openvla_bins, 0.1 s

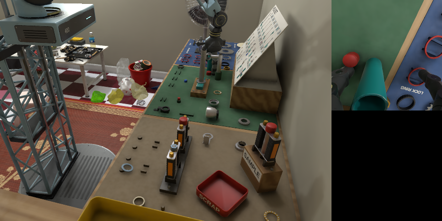R 265 -272 1475, -2 76 64, -10 -64 76, 134, tips 0 -80 176, 30 125 157, 0 78 178, -30 123 159. Base. Camera 1359, 0 -84 -54

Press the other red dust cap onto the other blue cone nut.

126 127 130 128 128 128 223 128 128 128 128 128 128 128 128 128 128 128 128 128 128 128
